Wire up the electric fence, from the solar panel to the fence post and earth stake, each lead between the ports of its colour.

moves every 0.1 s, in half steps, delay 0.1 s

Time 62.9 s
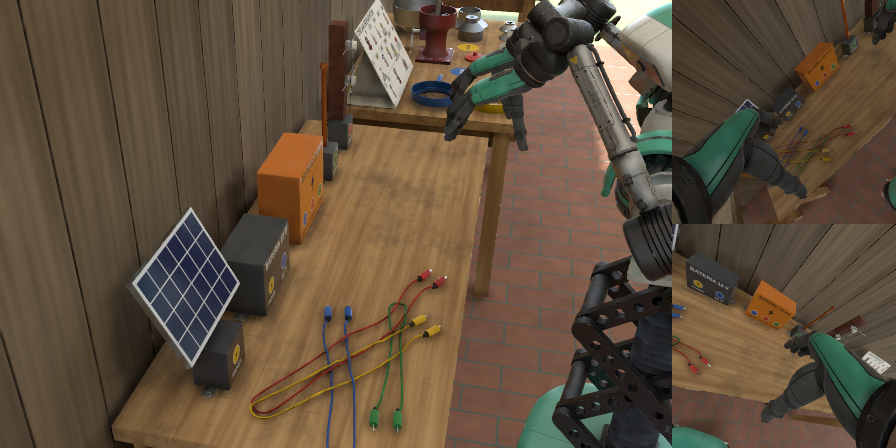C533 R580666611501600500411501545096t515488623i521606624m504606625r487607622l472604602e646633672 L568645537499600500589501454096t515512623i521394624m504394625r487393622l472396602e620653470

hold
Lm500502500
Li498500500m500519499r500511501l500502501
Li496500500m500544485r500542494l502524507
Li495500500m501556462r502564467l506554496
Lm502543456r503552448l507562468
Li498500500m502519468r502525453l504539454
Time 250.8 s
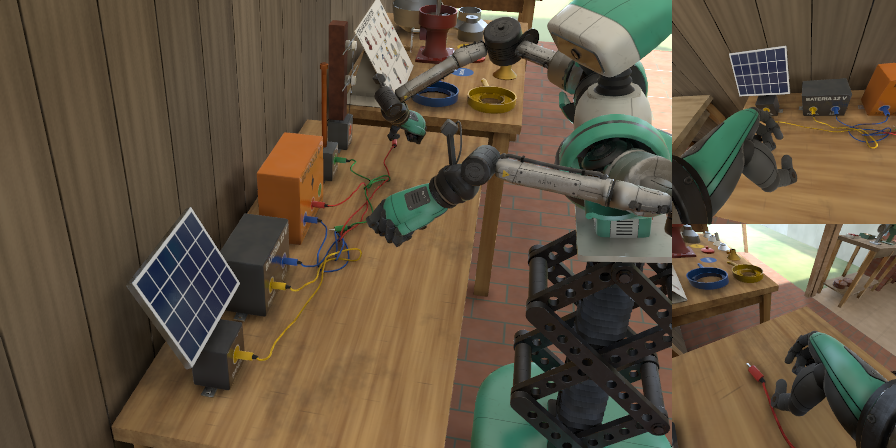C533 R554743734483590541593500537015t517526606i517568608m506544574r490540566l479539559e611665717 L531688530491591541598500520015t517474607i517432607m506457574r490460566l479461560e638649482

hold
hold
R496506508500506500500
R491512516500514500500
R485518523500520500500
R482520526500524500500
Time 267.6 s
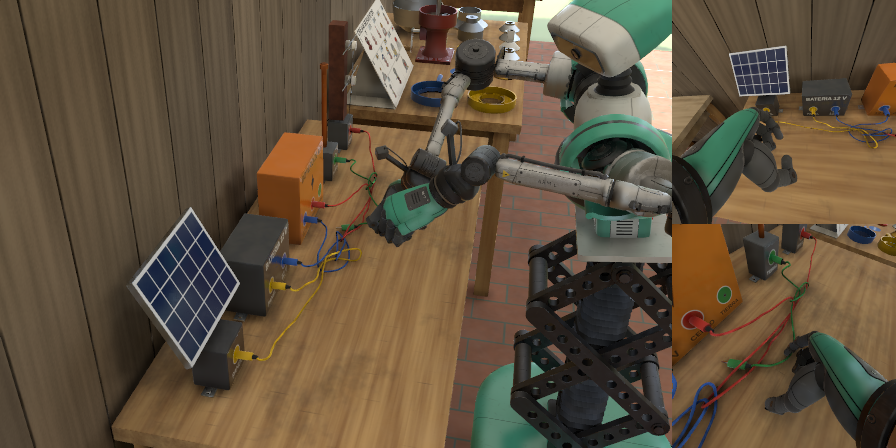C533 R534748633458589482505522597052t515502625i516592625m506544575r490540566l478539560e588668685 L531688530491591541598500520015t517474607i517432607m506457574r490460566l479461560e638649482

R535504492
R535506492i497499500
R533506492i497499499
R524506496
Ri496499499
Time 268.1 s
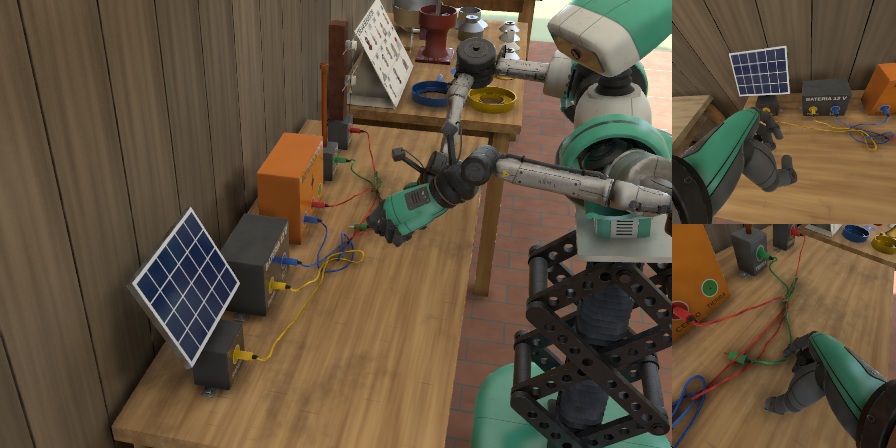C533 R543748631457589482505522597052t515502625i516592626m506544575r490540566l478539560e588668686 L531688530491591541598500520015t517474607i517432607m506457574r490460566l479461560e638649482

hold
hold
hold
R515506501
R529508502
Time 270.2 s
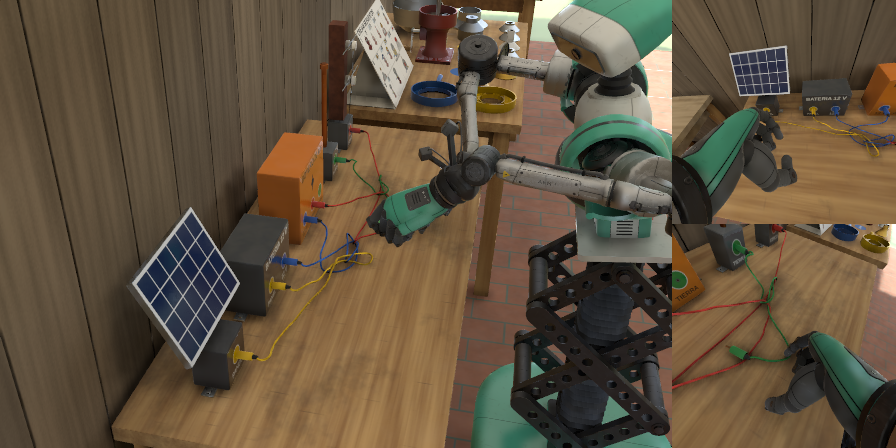C533 R557748633459589482506522597052t515502625i514593625m506544575r490540566l478539560e590668690 L531688530491591542598500520015t517474607i517432607m506457574r490460566l479461560e638649482

R492478503497502499500t501509491i504484484
R489484500502506499500t501512483i503487486
R484490497506508500500t501510485i502489493
R482498498510510498500t500510490i501490498
R480500499512512498500t501510496i501495500
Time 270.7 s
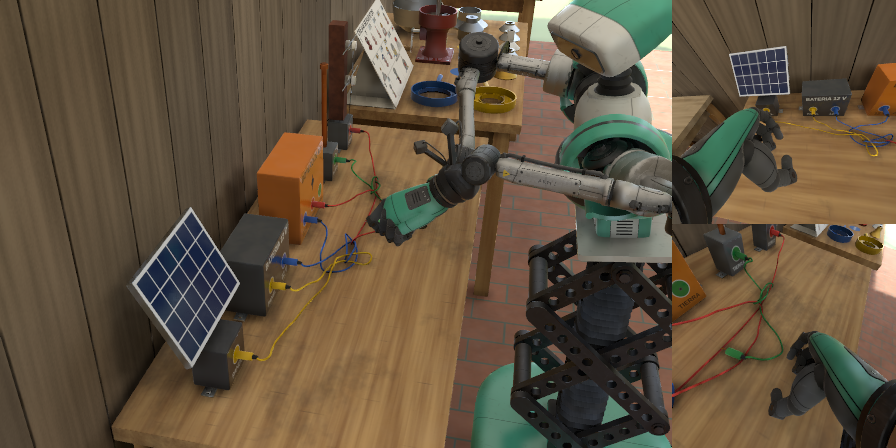C533 R555744633459590485510521597030t516515610i516576608m506544575r490540566l478539560e590666690 L531688530491591541598500520015t517474607i517432607m506457574r490460566l479461560e638649482

R478502499512514498500t500507499i500499499
R476502498512514498500t500504498i501493497m500500498r500500499l501500499
R478502497512514498500t500497500i500497500m500499500r500501500l501500500
R480502497512512498500t501500500r500501500
R482502498509510497500t500502500i500499501m500500501r500500501
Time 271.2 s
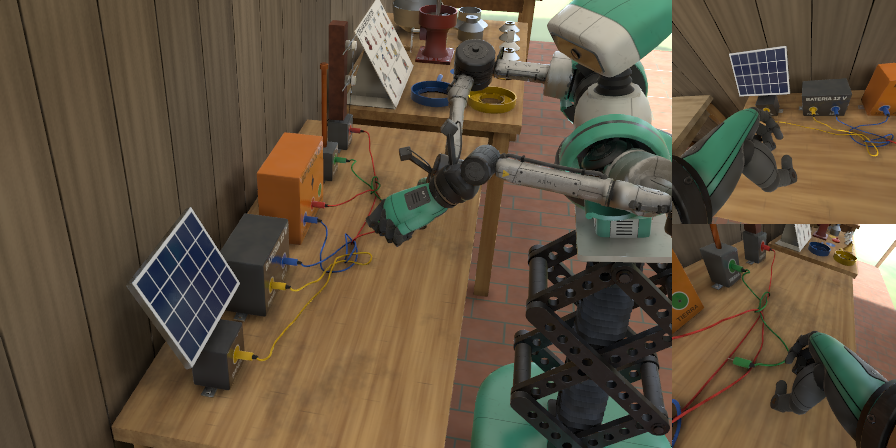C533 R549744633460592500522509597017t516523606i518566606m506544573r490540566l479539559e586668680 L531688530491591541598500520015t517474607i517432607m506457574r490460566l479461560e638649482

R485500499508508497500t501512497i502490496m500500498r500500498l500500498
R489500500506508498500t500502500i500501500m500501500r500499500l500499500
R491502499504506499500
Rm500500501r500500501l500500501
R498500501503500501500
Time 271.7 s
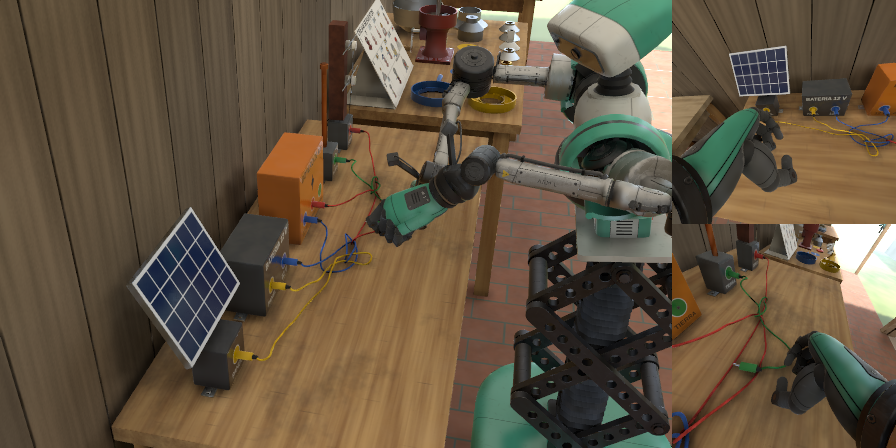C533 R545745633463592509530502595012t517527606i518566607m506544574r490540566l479539559e585669674 L531688530491591541598500520015t517474607i517432607m506457574r490460566l479461560e638649482

hold
R500498500500500500500
hold
R500500500
hold
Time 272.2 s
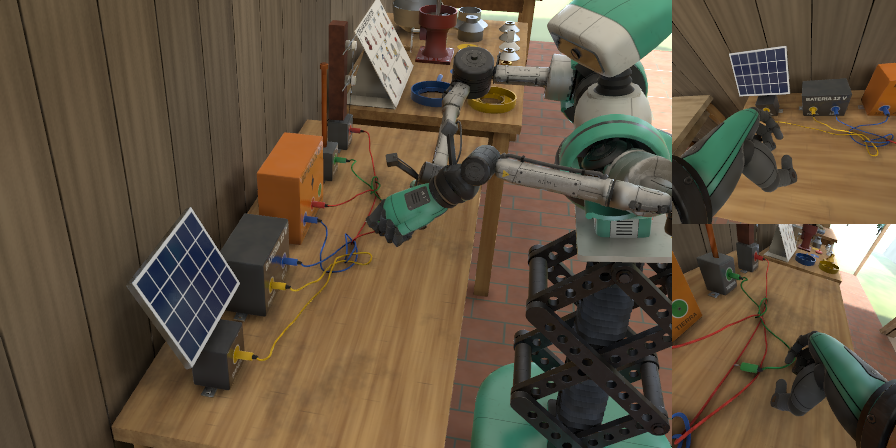C533 R545745633463592510530501595015t517525606i517568607m506543574r490540566l479539559e585669674 L531688530491591541598500520015t517474607i517432607m506457574r490460566l479461560e638649482

hold
R485506505494496502500
R466512512491492503500
R453518517487490505500
R449520516484488508500
R458524513487490505500
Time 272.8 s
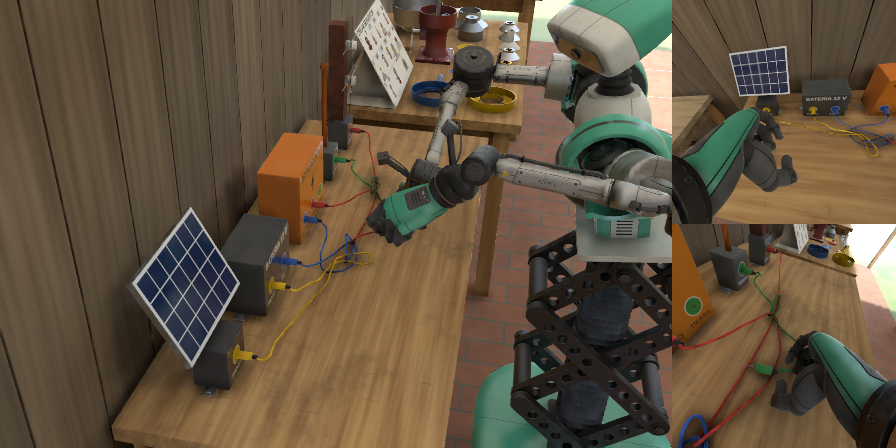C533 R537748635460592501524510597015t517525606i517568607m506543574r490540566l479539559e585670677 L531688530491591541598500520015t517474607i517432607m506457574r490460566l479461560e638649482

R471528508492494503500
R482528504496496501500
R492524503
R498514501
hold
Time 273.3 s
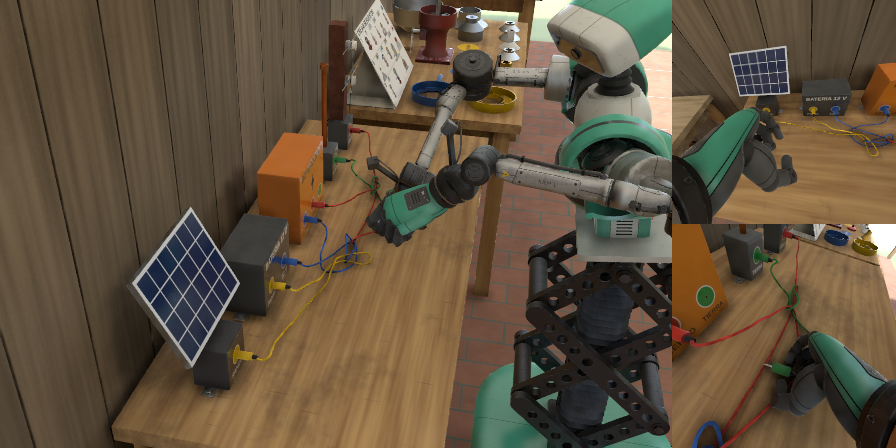C533 R532755637458591494520515597015t517525606i517567607m506543574r490540566l479539559e586673679 L531688530491591541598500520015t517474607i517432607m506457574r490460566l479461560e638649482

hold
Rt501503500i500499501
Rt500505500i500496501
hold
R499504498498500501500t500503500i500496501
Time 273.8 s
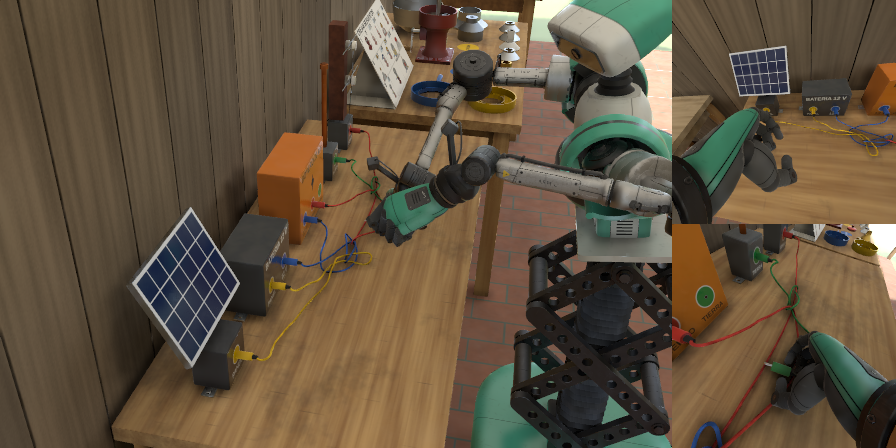C533 R532755637458591494520515597011t517529606i518565607m506543574r490540566l479539559e586673679 L531688530491591541598500520015t517474607i517432607m506457574r490460566l479461560e638649482

Rt500502500i500496501
hold
Rt500502500i500496501
Rt500503500i500496501
Rt500503500i500496501
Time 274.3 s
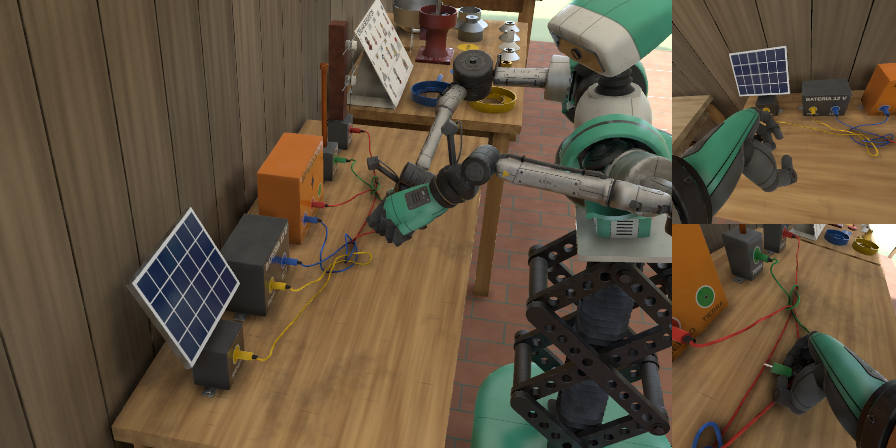C533 R531755637458591494520515597005t517532607i518560607m506543574r490540566l479539559e586673679 L531688530491591541598500520015t517474607i517432607m506457574r490460566l479461560e638649482

Rt500501499i500498499
Rt501507497i501493497m500500498r500500498l500500498
Rt502512494i502489494m500500497r500500497l501500497
Rt502513494i503488494m500500497
Ri502489494m500500497r500500497l501501497
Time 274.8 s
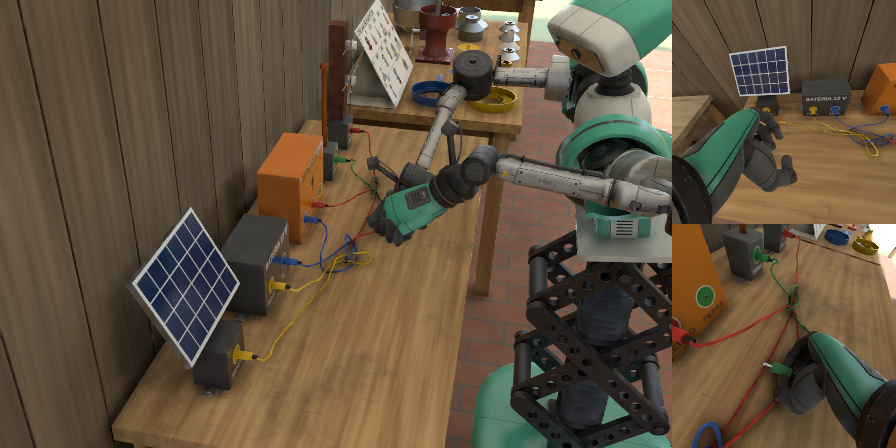C533 R531755637458591494520515597002t518534606i518558607m506543572r490540564l479539557e586673679 L531688530491591541598500520015t517474607i517432607m506457574r490460566l479461560e638649482

Rm500500497r500500497
Rt501508496i499492496m500500497l500500498
R502502499t501510495i502491496m500500497r500500497l500500498
Rt501511494i502490495m500500497l500500498
R502498499t501513493i502489494m500500497r500501497l500501498
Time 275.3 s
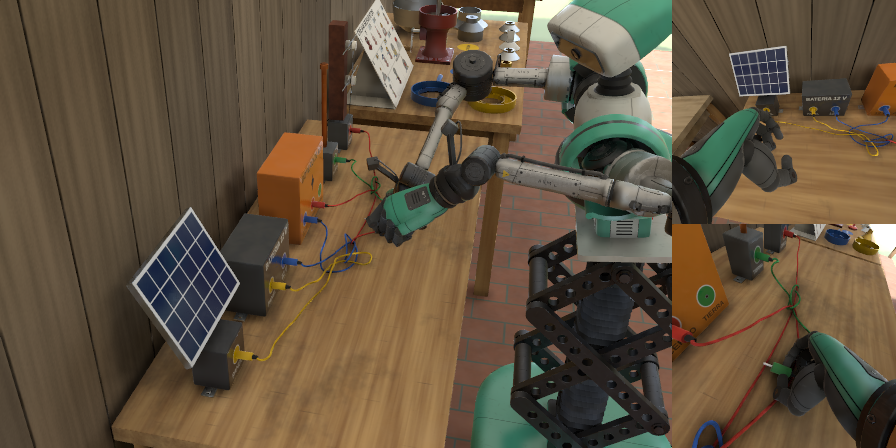C533 R531755637458591494520516597002t518534606i519558607m506543567r490540560l479540554e586673679 L531688530491591541598500520015t517474607i517432607m506457574r490460566l479461560e638649482

R500482500502500499500m500500497l500501498
R500466500504500501500t501511495i501490495r500501498
R502460499510502498500t501507497i501493497m500501498l500501498
R502464499518502496500t501505498i501494498r499501499
R499472498519500495500
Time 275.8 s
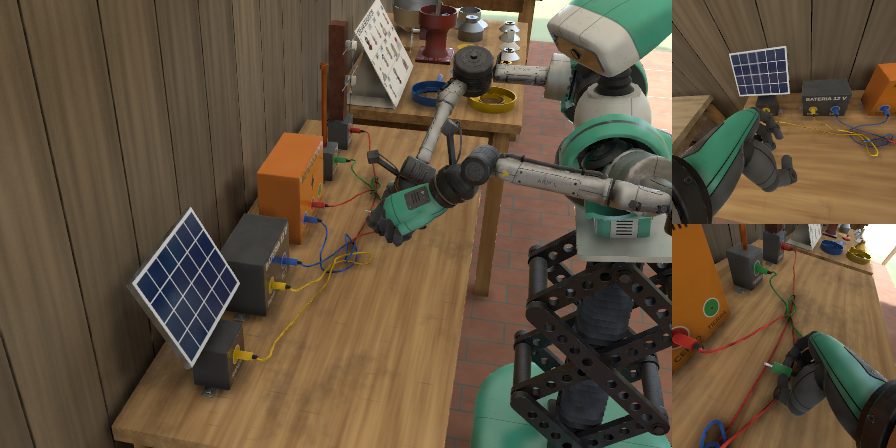C533 R532748637459591499520510597002t518534606i519558608m507544564r490541557l478541551e586670678 L531688531491591541598500520015t517474607i517432607m506457574r490460566l479461560e638649482

R500480500516500496500m500501499r499501499
R500488500510500498500r500502499
hold
hold
hold
R488496515494504500500
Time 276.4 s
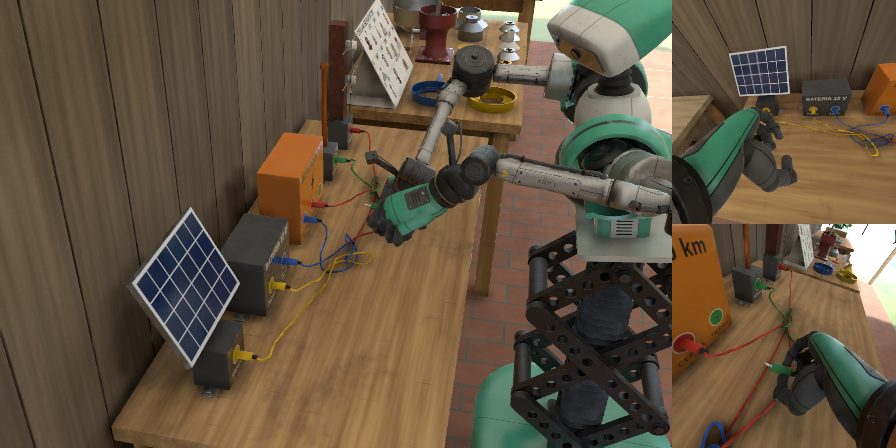C533 R532745637461592508520500598003t518534606i519558608m506545562r490543556l478542550e585668673 L531688530491591541598500520015t517474607i517432607m506457574r490460566l479461560e638649482

R475492530485508499500
R461490546478510497500
R453494553476512498500
R451500554476512498500
R454508549478510499500t500507497i501493496
